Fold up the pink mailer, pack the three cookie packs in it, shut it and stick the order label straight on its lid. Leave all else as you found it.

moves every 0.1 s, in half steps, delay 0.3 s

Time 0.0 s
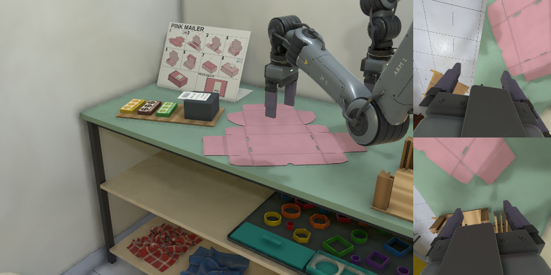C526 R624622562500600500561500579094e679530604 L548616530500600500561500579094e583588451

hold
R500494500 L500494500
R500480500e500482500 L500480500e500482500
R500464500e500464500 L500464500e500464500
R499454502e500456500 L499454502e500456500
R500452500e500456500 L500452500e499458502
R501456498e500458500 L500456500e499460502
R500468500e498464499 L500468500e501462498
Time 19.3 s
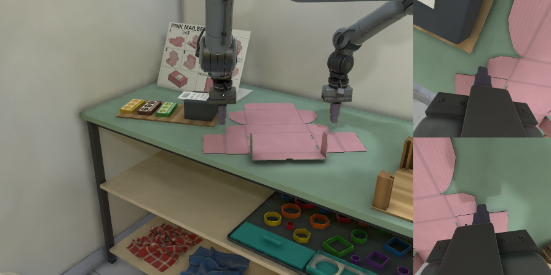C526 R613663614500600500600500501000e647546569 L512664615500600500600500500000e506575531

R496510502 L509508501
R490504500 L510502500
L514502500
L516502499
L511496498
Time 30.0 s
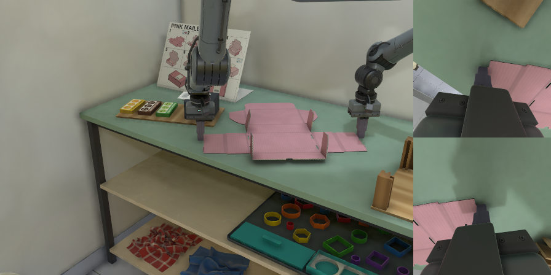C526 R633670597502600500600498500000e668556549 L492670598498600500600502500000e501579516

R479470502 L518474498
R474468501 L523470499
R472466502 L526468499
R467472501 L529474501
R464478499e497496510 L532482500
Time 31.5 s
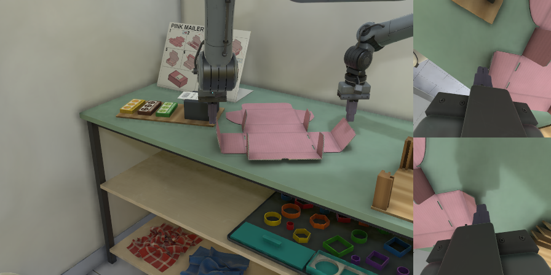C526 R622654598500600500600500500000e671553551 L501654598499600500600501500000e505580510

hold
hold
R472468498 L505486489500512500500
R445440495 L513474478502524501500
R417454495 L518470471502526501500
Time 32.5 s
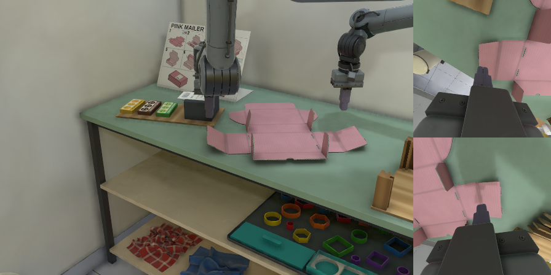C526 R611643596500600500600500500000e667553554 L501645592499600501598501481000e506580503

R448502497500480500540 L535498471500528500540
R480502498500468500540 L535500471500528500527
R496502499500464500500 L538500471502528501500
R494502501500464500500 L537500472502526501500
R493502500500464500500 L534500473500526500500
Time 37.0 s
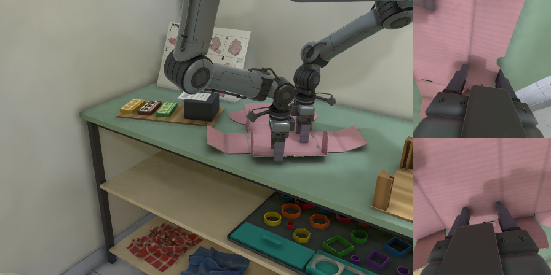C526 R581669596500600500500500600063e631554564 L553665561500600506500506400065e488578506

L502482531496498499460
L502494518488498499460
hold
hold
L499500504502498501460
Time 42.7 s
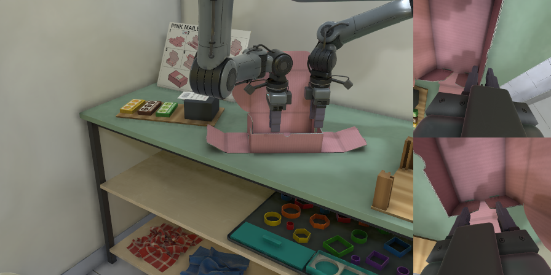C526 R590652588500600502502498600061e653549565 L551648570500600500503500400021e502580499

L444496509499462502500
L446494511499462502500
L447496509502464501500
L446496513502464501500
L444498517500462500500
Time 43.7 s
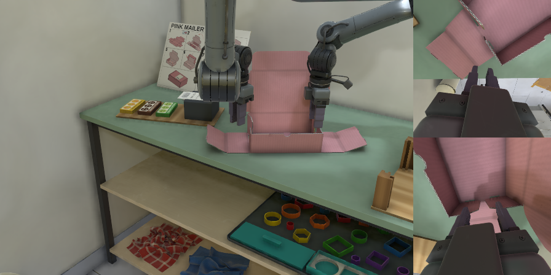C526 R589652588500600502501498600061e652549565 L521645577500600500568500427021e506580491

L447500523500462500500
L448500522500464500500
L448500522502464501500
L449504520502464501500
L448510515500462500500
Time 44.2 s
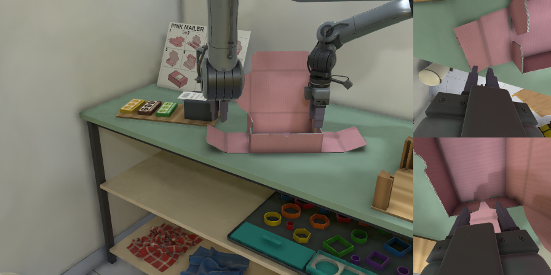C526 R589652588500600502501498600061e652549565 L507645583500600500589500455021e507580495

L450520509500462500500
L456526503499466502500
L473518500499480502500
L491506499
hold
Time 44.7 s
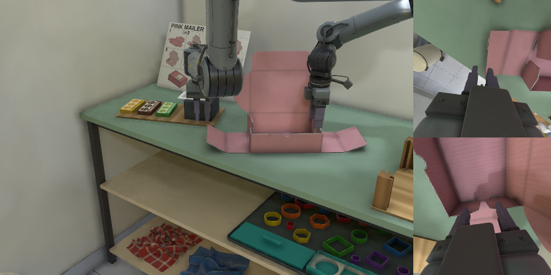C526 R589652588500600501501499600061e652549565 L493648588501600500599499489021e506580500

hold
R507524497496500499483
R506524495
hold
hold
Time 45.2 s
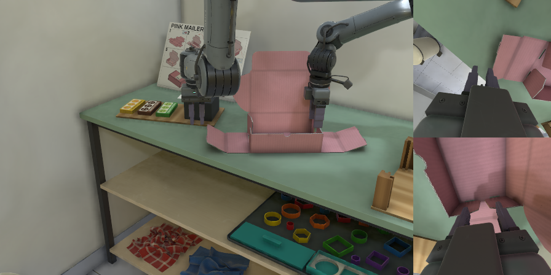C526 R589652588499600501501499600061e652549565 L490650588500600500600500498021e505580501

hold
L500500500
hold
hold
hold
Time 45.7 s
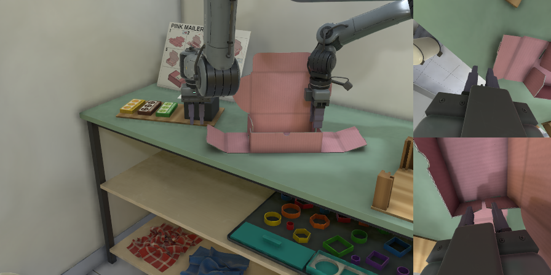C526 R590653588500600500501500600042e652549565 L489650588500600500600500498021e505580501

hold
L499526502
L499550504
L501556506
L503552507502502501500
L505544503
L508532499
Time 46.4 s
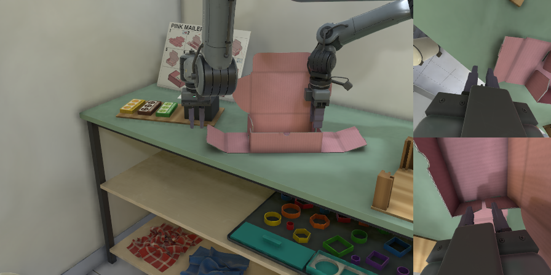C526 R590653588500600500501500600042e652549565 L489655588500600499600500498021e503580502

L516516499
L518500498
L520478499
L520460499
L520458499
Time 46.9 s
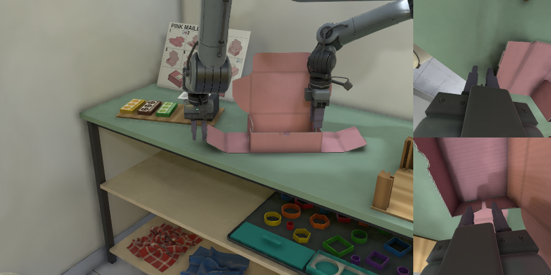C526 R590653588500600500501500600042e652549565 L491665589499600500600501497021e500580505

L521464498
L530460499
L540456499
L557452499
L572450499
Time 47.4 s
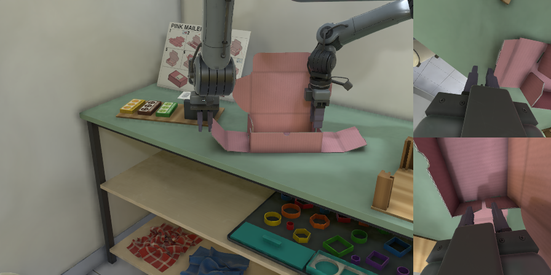C526 R590653588500600500501500600042e652549565 L497656589499600500600501497021e503580502

L586456500
L593468500498500499540
L586484500500500497540
L574498499501500498540
L557512499500500500540
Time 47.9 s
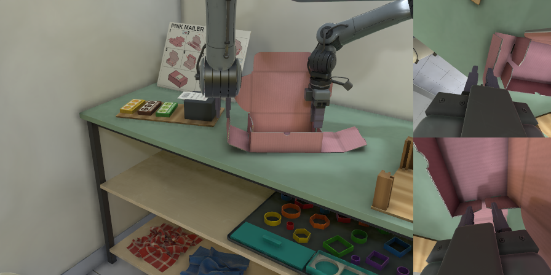C526 R590653588500600500501500600042e652549565 L514643589499600500600501497021e507580499

L543524498500500500540
L530532499500500500535
L521536498
L516534499
L513532499503500500466
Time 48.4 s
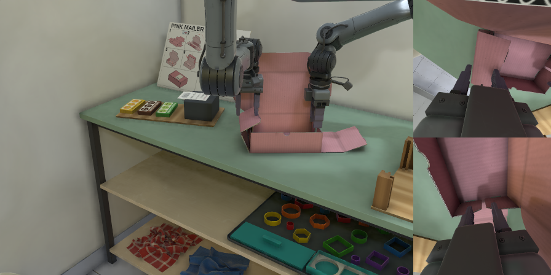C526 R590653588500600500501500600042e652549565 L532644588499600500600501498055e507580502

L512534504516500499500
L507536507528500498500
L500538507537500499500e434496483
L497538510539500501500e428494488
L495534511540500499500
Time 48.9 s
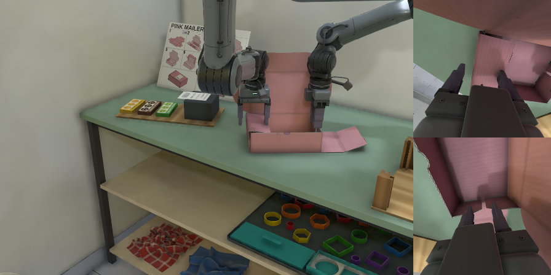C526 R590653588500600500501500600042e652549565 L537653589500600505600500498076e505580503

L495528511540500499460
L496522509537502499460
L499518509534502500468
L499516504523500499500
L498514499
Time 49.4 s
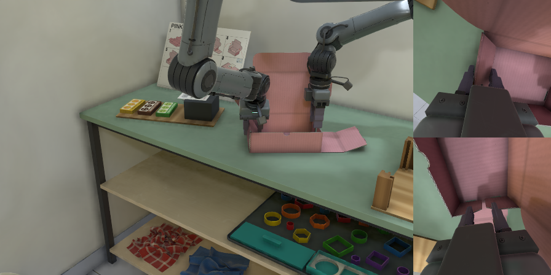C526 R589653588500600500501500600042e652549565 L536662592500592540600500498032e489579500

L494516498
L492516497
hold
L492516497
hold
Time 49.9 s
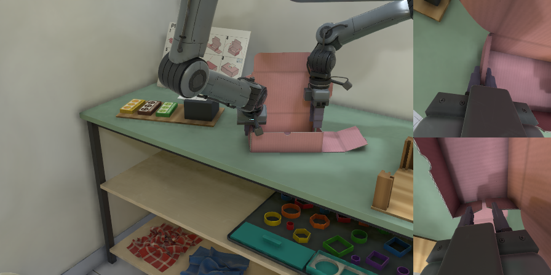C526 R589653588500600500501500600043e652549565 L535662594503584554600499497013e485578498

hold
L495520497500500503506
L500524497
L500530497
L500534497499498502506
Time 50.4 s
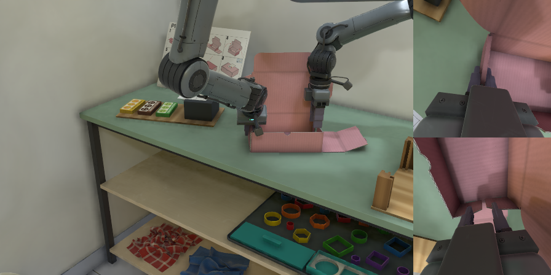C526 R590653588500600500501500600043e652549565 L535662594502584554600499497013e485578498

R503514495500500500500 L499532494
L499528494
L499528494500500500500
L499530494
hold
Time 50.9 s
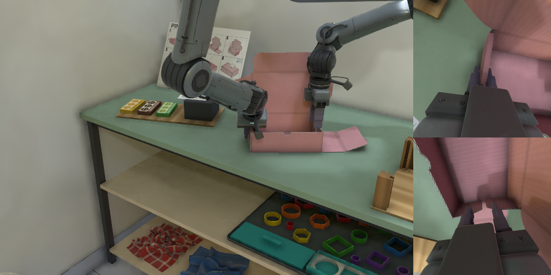C526 R590653588500600500501500600043e652549565 L535665594501584554600500498014e487578499

L501528496
hold
hold
L501516496504502501490
R505510493500500500480 L501508496
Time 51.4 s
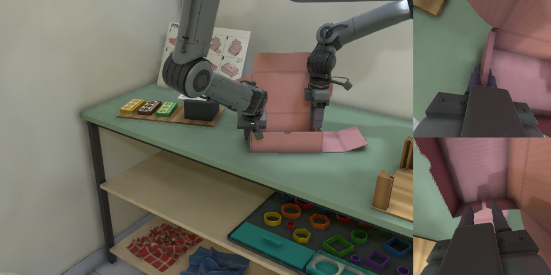C526 R590653588500600500501500600043e652549565 L535666594501585553600500498014e488578499

R505490493
R503470495
R501470498 L500508497
R503482500500504500500 L500508497503500500500
R517494497497516500500
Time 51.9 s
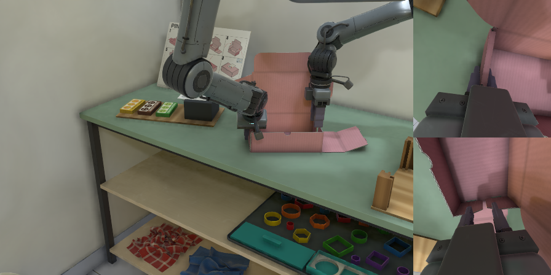C526 R590651587500600500501500600044e653549565 L535666594501585553600500497014e488578499

R528496498497530500500
R537496497500536500500e531496488
R537496497500538500500e534496487
R537498497500538500500e532500486
R535498495500538500500
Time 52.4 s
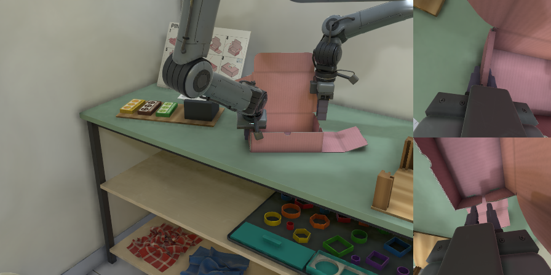C526 R594647587500600500517500599022e657548564 L535666594502585553600500497013e488578499

R538498495500538500500
R538498498500536500500
R541500497498536499500
R541500497500538500500
R541500497500538500500
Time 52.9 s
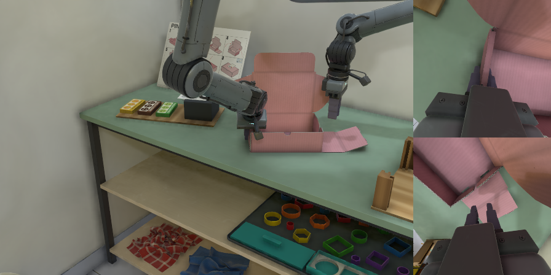C526 R605646587500600500551500586022e667547560 L535666594502585553600500497013e488578499

R543500498500536500500
R542500500500536500500
R543502498500538500500
R541502497500538500500
R541500497500536500500
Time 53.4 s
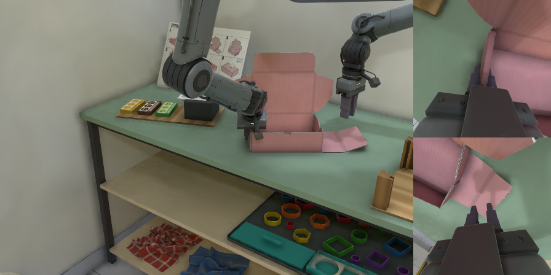C526 R616645586500600500578500563022e675547554 L535666594502585553600500497013e488578499

R541502497500536500500
R540504499500536500500
R538510498499538502500
R536516498499538502500e515494486
R534520497500536500500
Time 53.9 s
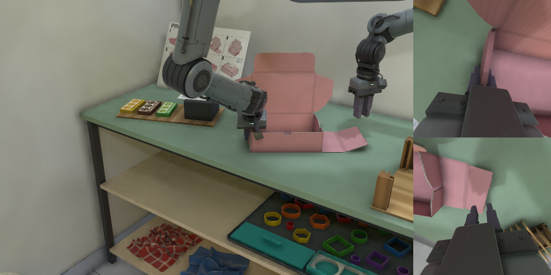C526 R627645586500600500595500532022e682546547 L535666594502585553600500497013e487578499

R533522499500534500500
R521516498500522500500
hold
hold
hold
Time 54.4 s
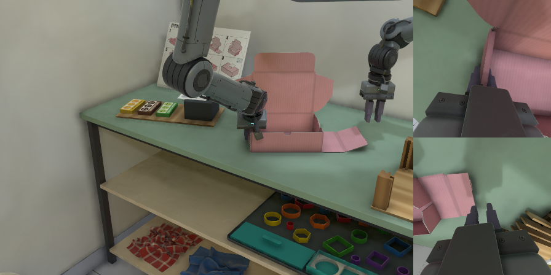C526 R637650586499600500600501498022e686545543 L535666594502585553600500497013e488578499

R502530497
R504560498
R505572496498502499500
R504568498
R500552497
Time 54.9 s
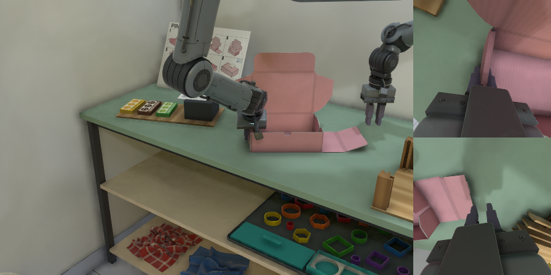C526 R637655586500600500600500497022e686546542 L535666594502585553600500497013e488578499

R491534499
R486516500
R482498497
R477462498
R470430498e521478508
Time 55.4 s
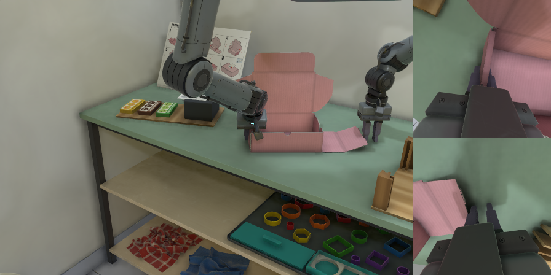C526 R636669586500600500600500497022e678553543 L535666594502585553600500497013e488578499

R463424501e515478513
R458432500500500500500
R444436499
R431440500
R420446502
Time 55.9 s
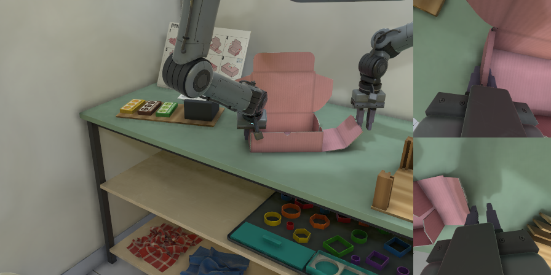C526 R629655586500600500600500497022e680551544 L535666594502585553600500497013e488578499

R412454499500500500540
R414468500500500500540
R418486501500500500540e439502540
R426508501500500500540e441496542
R436526501500500500540e441506527
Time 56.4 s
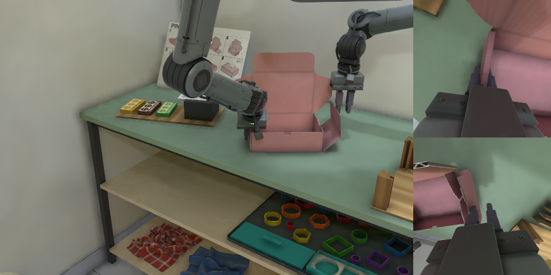C526 R608641587500600500600500497022e672552551 L535666594501585553600500497013e488578499

R454540499
R471544499
R484540498
R486534500502500501472
R489534502514500500500
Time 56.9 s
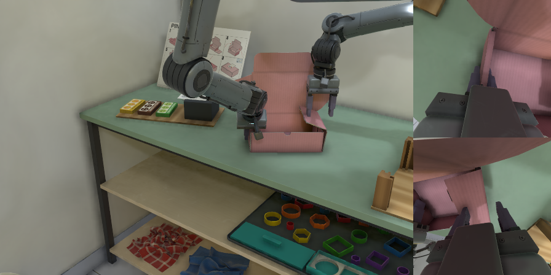C526 R591646587500600500600500496063e657554559 L535666594501585553600500498013e488578499

R493538507530500499500
R499540509537500499500
R505536511538500498500e523500489
R507532510540500499500e516494499
R503534510540500502490e504494505
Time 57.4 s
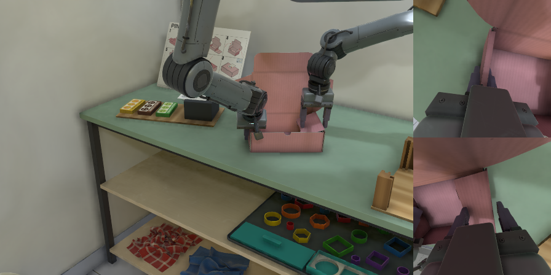C526 R588656589500599515600501497058e655557556 L535666594501585553600500498013e488578499

R504524508539500501490e494492513
R501514508536500501490
R507510505522500501490
R506508502509500501490
R509506501503500500490
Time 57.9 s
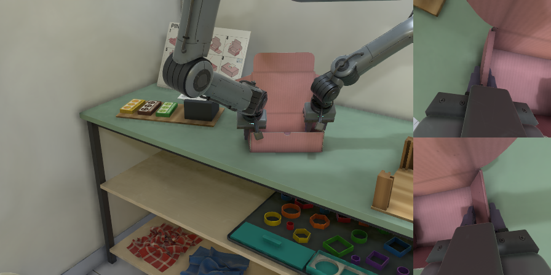C526 R590662592502587549600500497032e657556556 L534666594501585553600500498013e488578499

R512506501501502498490
R512506501501502498490
R509504501501502498490
R504502501500500497490
R504502501500500497491
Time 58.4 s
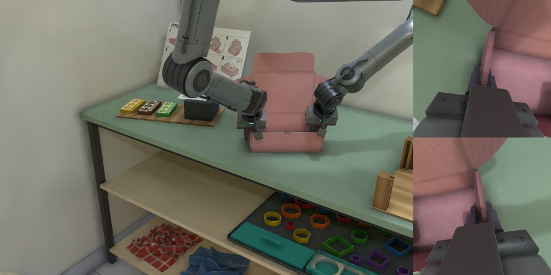C526 R591663592501584554600501497021e657555557 L534666594501585553600500498013e488578499

R503502500501502498492
R503502500501502498492
R503502500500500497493
hold
hold
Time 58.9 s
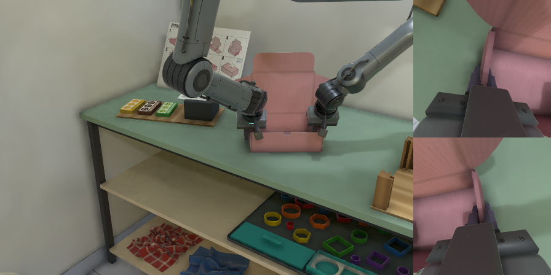C526 R592663592501584555600501497015e657555557 L534666594501585553600500498013e488578499

R500502500500500500500
R500504500500500500506
R500508500
R500512500
R500518500
